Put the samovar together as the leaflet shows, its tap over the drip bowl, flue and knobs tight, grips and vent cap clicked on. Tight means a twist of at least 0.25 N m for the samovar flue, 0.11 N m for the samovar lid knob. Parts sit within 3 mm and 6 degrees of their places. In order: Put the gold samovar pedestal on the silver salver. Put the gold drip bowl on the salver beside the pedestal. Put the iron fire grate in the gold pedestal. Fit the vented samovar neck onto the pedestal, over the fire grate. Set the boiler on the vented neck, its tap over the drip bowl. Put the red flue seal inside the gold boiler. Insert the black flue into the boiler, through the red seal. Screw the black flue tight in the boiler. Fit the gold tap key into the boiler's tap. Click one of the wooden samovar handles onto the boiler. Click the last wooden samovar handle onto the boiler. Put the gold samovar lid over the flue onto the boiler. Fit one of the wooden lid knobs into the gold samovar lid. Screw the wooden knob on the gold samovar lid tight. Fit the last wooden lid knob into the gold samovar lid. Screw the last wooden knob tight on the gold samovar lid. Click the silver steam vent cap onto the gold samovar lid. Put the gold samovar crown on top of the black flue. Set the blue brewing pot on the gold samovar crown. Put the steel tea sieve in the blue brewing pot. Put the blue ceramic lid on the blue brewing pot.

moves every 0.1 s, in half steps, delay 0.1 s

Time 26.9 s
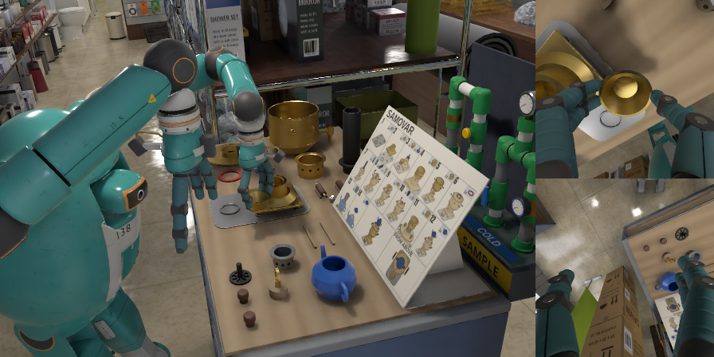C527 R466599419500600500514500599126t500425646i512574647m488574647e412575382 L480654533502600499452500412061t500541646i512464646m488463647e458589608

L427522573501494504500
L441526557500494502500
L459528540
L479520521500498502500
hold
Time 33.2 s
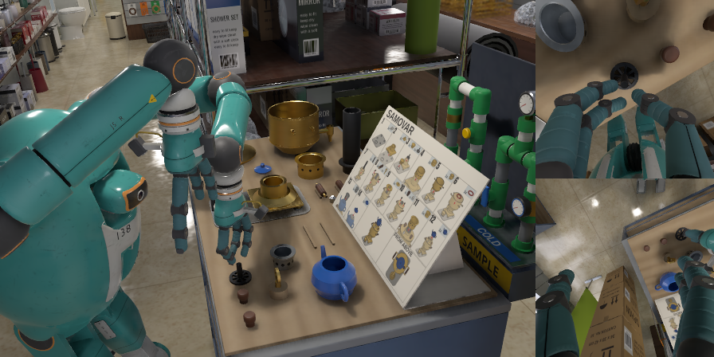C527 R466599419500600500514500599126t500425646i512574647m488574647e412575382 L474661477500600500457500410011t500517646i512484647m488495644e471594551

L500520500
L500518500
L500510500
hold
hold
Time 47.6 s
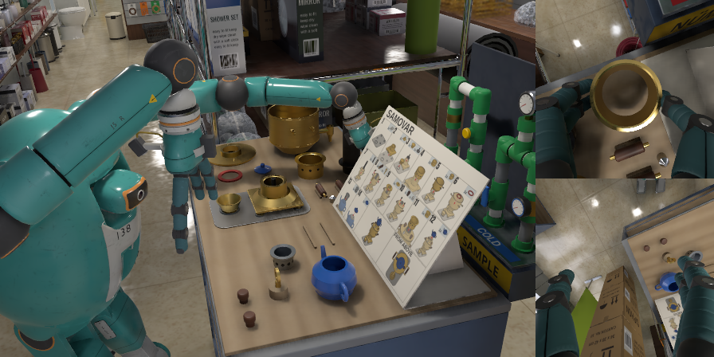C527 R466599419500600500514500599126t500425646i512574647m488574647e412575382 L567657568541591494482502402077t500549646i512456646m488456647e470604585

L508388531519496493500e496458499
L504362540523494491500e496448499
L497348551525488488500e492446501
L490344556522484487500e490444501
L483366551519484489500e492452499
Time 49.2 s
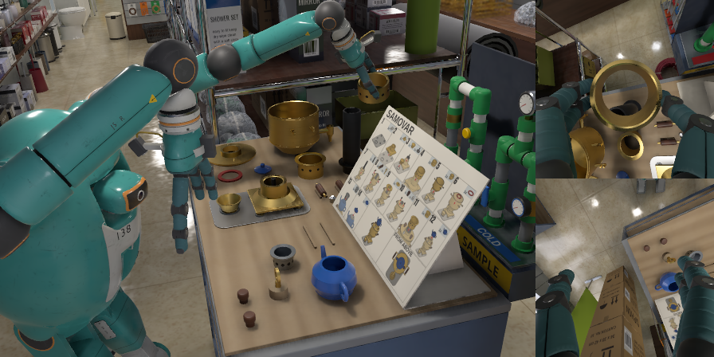C527 R466599419500600500514500599126t500425646i512574647m488574647e412576382 L565605586551582526500530405076t500549646i512456646m488456647e467586586

L493524479496504501500
L490528475494504503500
L486534472494504503500
L481538464494504503500
L472542461492506503500e496536529
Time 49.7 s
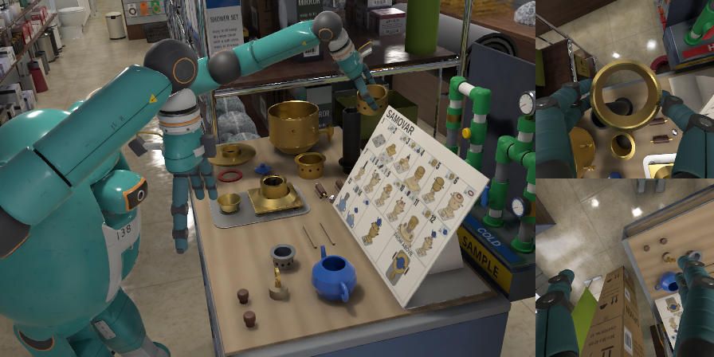C527 R466599419500600500514500599126t500425646i512574647m488574647e412576382 L562613580551584521497526404076t500549646i512456646m488456647e467591592

L466542462492506503500e492540531
L458544461492506503500e491538534
L450542461493504505500e489536534
L442542462491504505500e487536536
L436542464491506505500e481536539
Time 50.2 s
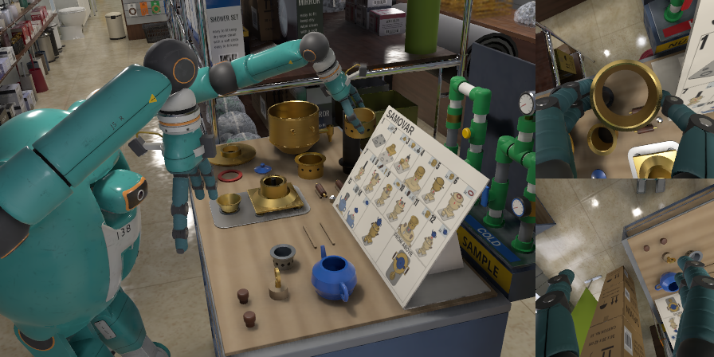C527 R466600419500600500514500599126t500425646i512574647m488574647e412576382 L550624569549586513491519402076t500549646i512456646m488456647e464602602

L431538467491504505500e479534539
L423534472491504505500e477532540
L419536473491504505500e475532538
L416530477491504505500e471528538
L415530482493504505500e471526536
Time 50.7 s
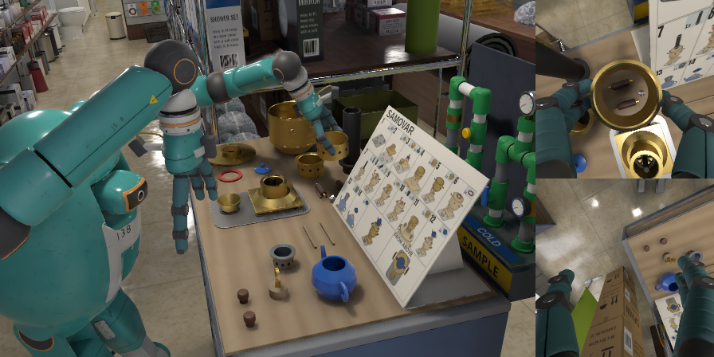C527 R466599419500600500514500599126t500425646i512574647m488574647e412575382 L530635560546589504487511401076t500549646i512456646m488456647e457611613

L415530486493504505500e472524534
L419526487493502505500e472520532
L424524490493502505500e472518528
L430518494495504505500e473516526
L437518495495504505500
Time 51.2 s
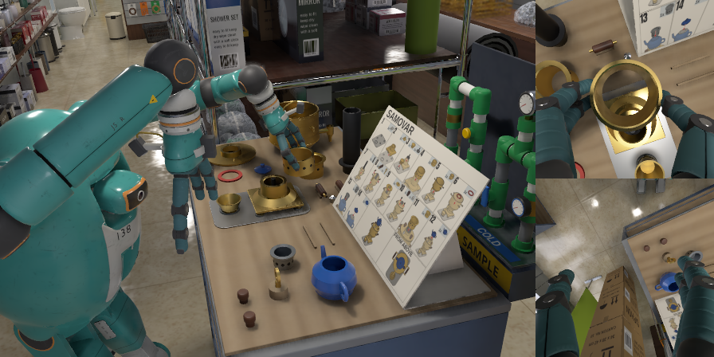C527 R466599419500600500514500599126t500425646i512574647m488574647e412575382 L508642557543590496484504401076t500549646i512456646m488456647e449616621

L445518496495502505500
L455512498
L466508501498502502500
L478504499498502502500
L490502499e498508500
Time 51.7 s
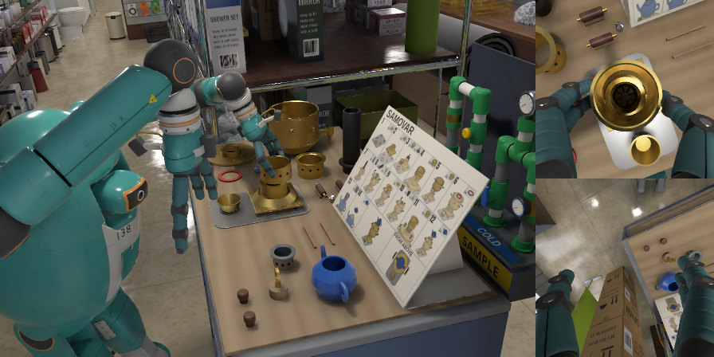C527 R466599419500600500514500599126t500425646i512574647m488574647e412576382 L495646556541591493481500402076t500549646i512456646m488456647e444617626

hold
hold
hold
hold
L500508502499500504500
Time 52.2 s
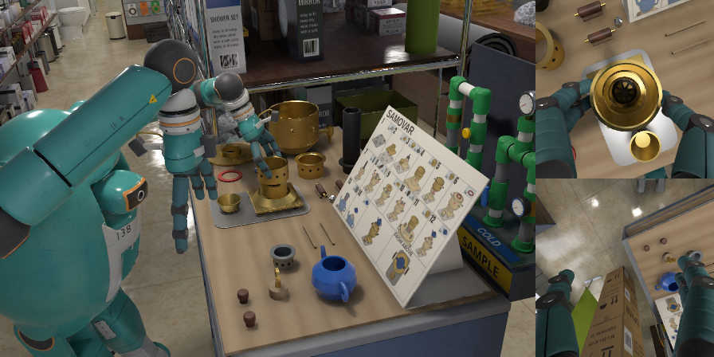C527 R466599419500600500514500599126t500425646i512574647m488574647e412576382 L494646556540591493481500402076t500549646i512456646m488456647e444619626

L500518502499500506500
L500522502
L500520500
L500522500
L500528500
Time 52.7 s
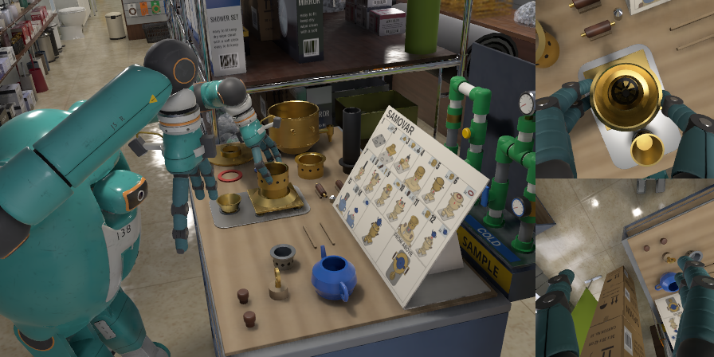C527 R466599419500600500514500599126t500425646i512574647m488574647e412576382 L494652557538592492481499402076t500549646i512456646m488456647e443621626

L500530500
L500528500
L498516500
L498504500
hold
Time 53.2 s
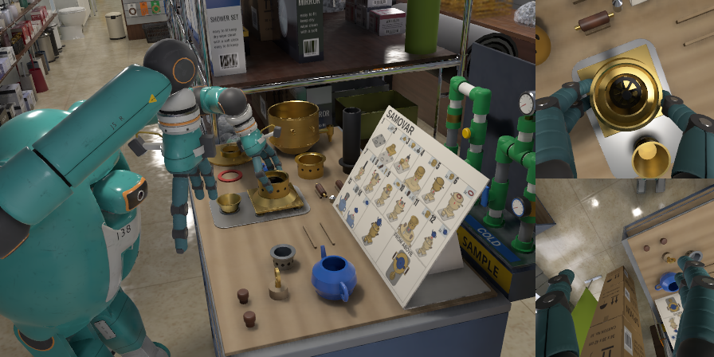C527 R466599419500600500514500599126t500425646i512574647m488574647e412576382 L494657556538592492481500402076t500549646i512456646m488456647e442623627

hold
L500502500t500490500i500507500m500508500
Lt500501500i500501500m500500501
Lt500502500i500499500m500498500
Lt500503500i500497500m500497500
Lt500503500i500496500m500497500
L500496500t500507500i500491500m500492500
L500482500t500505500i500491500m500491500
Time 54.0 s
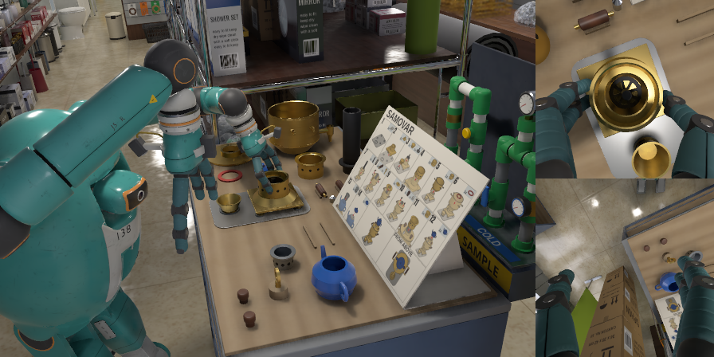C527 R466599419500600500514500599126t500425646i512574647m488574647e412576382 L494657556538592492481499402087t500555646i512451646m488451647e442623627

L500466500
L502458500
L500462500
L500478500
hold
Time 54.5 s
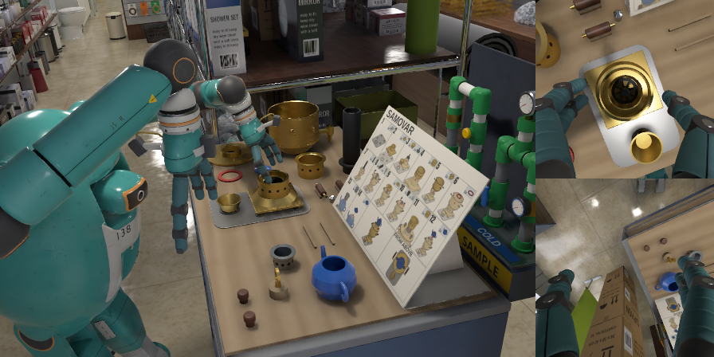C527 R466599419500600500514500599126t500425646i512574647m488574647e412576382 L494648556538592492481499402096t500557646i512444646m488444647e444619626

hold
L510484545503514504500t500499500i500501500m500501500
L519468590507526509500
L522460610508530513500t500499500
L523462608506532513500
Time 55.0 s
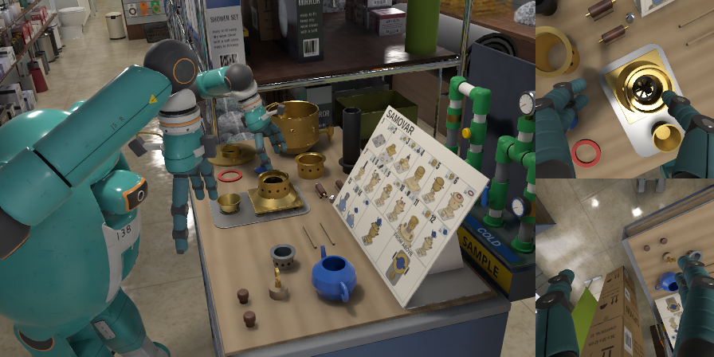C527 R466599419500600500514500599126t500425646i512574647m488574647e412576382 L497643572531595491466502406095t500557646i512445646m488445647e436612633

L523464606506532513500
L523464604508532513500
L523462604508532513500
L523462604508532513500
L523468606510532511500e509470493
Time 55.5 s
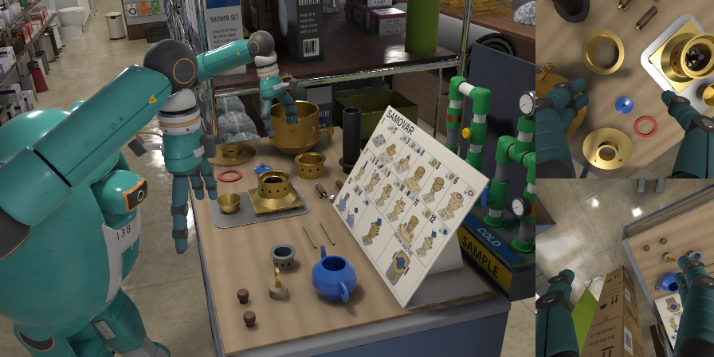C527 R466599419500600500514500599126t500425646i512574647m488574647e412576382 L504632601516598489440500420095t500557646i512445646m488445647e432604635

L523474606510532511500e514462488
L523480608512532510500e516464486
L523490608513532508500e527474480
L523500604513530508500e533486477
L522502596513528506500e535490473
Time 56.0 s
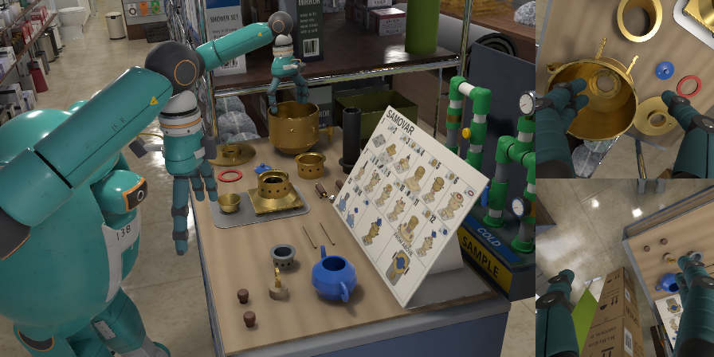C527 R466599419501600500514500599126t500425646i512574647m488574647e412575382 L510627630504600495419500441095t500556646i512445646m488445647e437596631

L515526575511522507500
L511528551508516503500
L506524525
L503508508504502499500
hold
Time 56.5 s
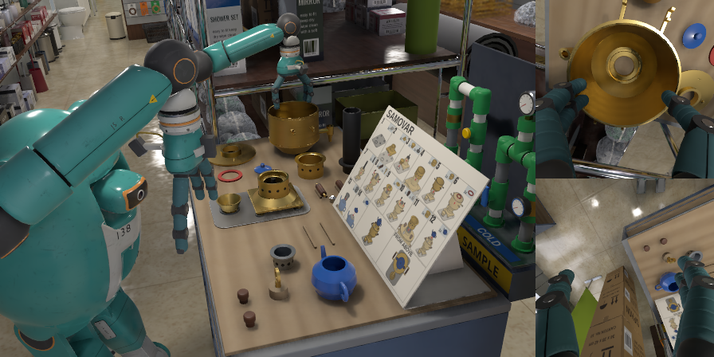C527 R466599419500600500514500599126t500425646i512574647m488574647e412575382 L512633642501600500412500452095t500556646i512445646m488445647e442597628

hold
L500524498
L502546498
L502556498
L500554498
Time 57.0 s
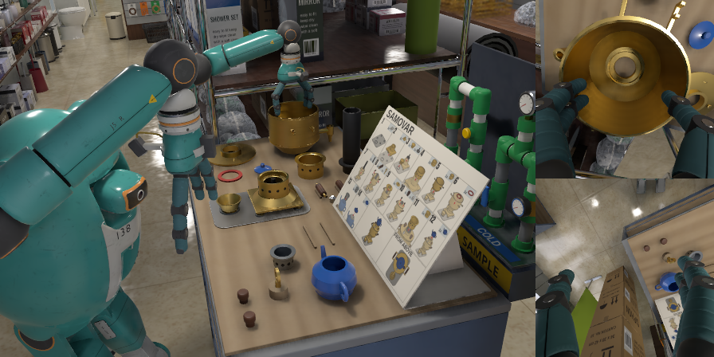C527 R466599419500600500514500599126t500425646i512574647m488574647e412575382 L512641642501600501412501452095t500556646i512445646m488445647e440601629

L498554500500498500500
L500550500
L500532500
hold
hold
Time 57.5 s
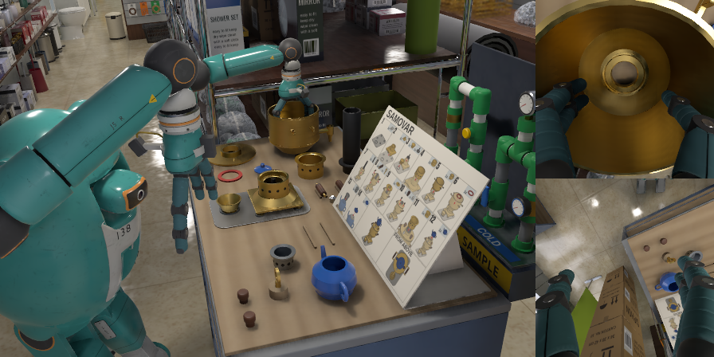C527 R466599419500600500514500599126t500425646i512574647m488574647e412575382 L512651642501600501413501451095t500556646i512445646m488445647e439605631

hold
Lt500507500i500492500m500490499
Lt500504501
Lt500510499i500488499m500487498
Lt500516495i500489498m500489498
Lt500516495i500490498m500491498
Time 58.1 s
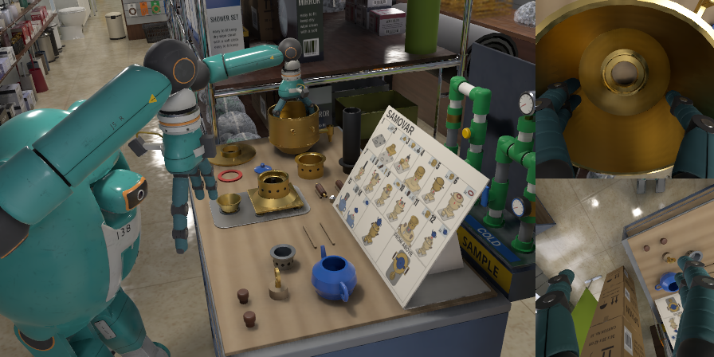C527 R466599419500600500514500599126t500425646i512574647m488574647e412575382 L512651642501600500413501451118t500567645i512433646m488432646e439605631

Lt500513496i500491498m500491498
Lt500514494i500490497m500489497
Lt500519491i500487495m500486495
Lt500523488i500483494m500482493
Lt500523488i500480491m500478490
Li500477489
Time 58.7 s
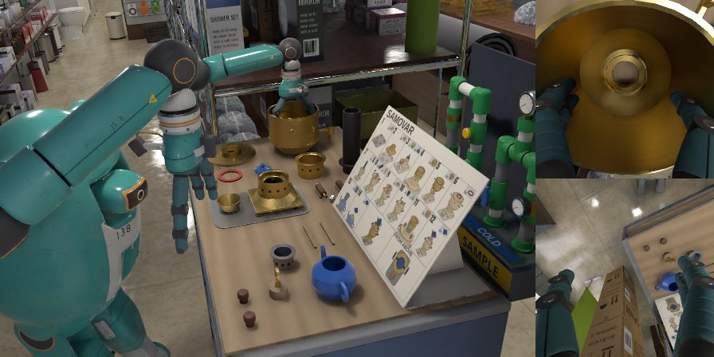C527 R466599419500600500514500599126t500425646i512574647m488574647e412575382 L512651642501600501413502451116t500565644i512432647m488432647e438605631

Lt500524487i500477489
L497498496
L497480490498492502500
L495460480498482502500
L495446466500466498500
L491440453500450498500
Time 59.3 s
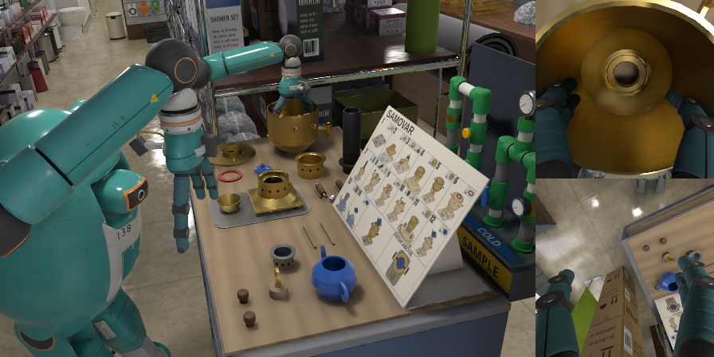C527 R467599419500600500514500599126t500425646i512574647m488574647e412575382 L512645638501600501421501439113t500563644i512433648m488433648e438602631

L488448445500442500500
L490454443500438500500
L490458441500436500500
L490458441500436500500e501480496
L488458441500436500500e499476496
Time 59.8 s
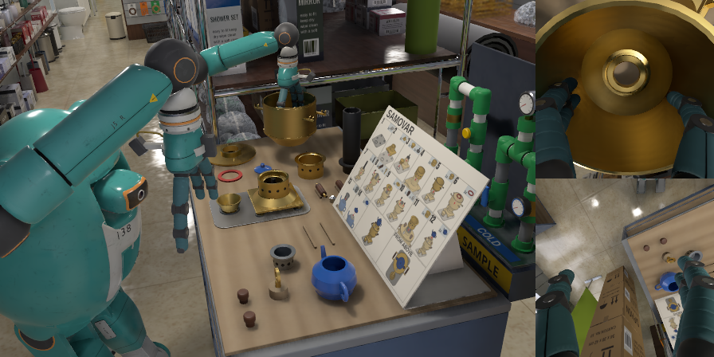C527 R467599419500600500514500599126t500425646i512574647m488574647e412575382 L508633621500600501475501403113t500563644i512433648m488433648e438598631

L488458441500436500500e503472494
L490460441498436500500e501478494
L490460441498436498500e505472491
L487470439500436500500e505478491
L487476437500436500500e505482491
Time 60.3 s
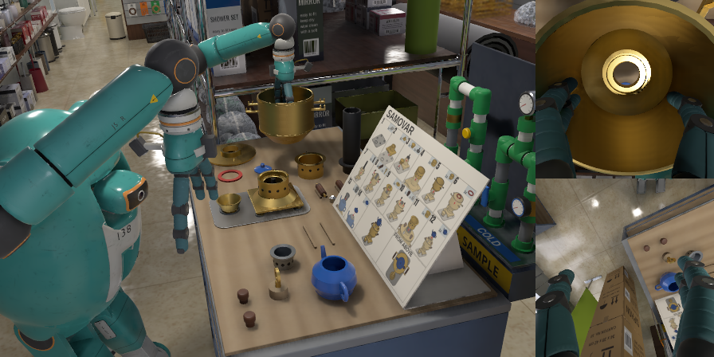C527 R466599419500600500514500599126t500425646i512574647m488574647e412575382 L505625605500600501537501407113t500563644i512433648m488433648e439592629

L489488435500436500500e510484488
L489488433500436500500e509486489
L487492433500436500500
L487496433500436500500
L487494433500438500500
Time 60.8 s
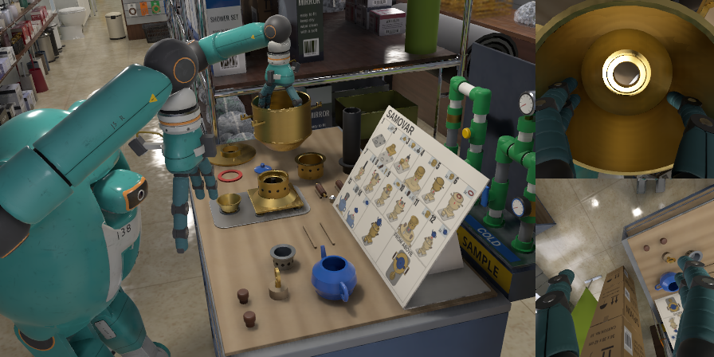C527 R466599419500600500514500599126t500425646i512574647m488574647e412575382 L502625589499600501581501441113t500563644i512433648m488433648e442590626

L487492433500438500500
L487492433500436500500
L487492433500436500500
L485494433500436500500
L485494433500436500500
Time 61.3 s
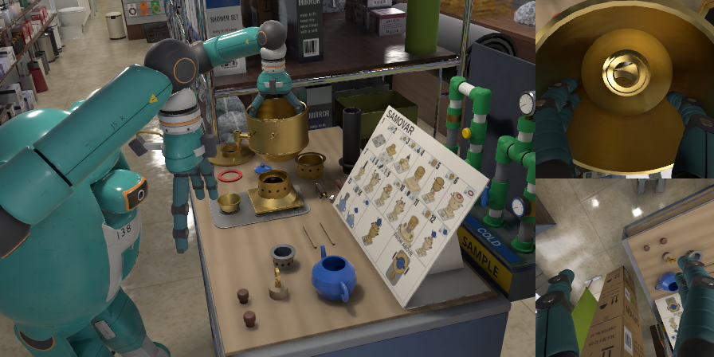C527 R466599419500600500514500599126t500425646i512574647m488574647e412575382 L498625571500600500600500498113t500563644i512433648m488433648e448589621

L487494435498438500500
L487496439498442500500
L489504451500454502500e517496479
L491512467500468502500e510496486
L494508483500484500500
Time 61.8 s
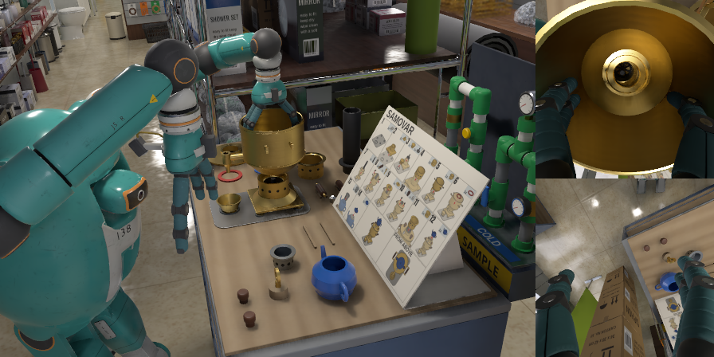C527 R467600419500600500514500599126t500425646i512574647m488574647e412575382 L495627556499600499589501546113t500563644i512433648m488433648e453589615

hold
hold
L500494500
hold
L498500498500500502500
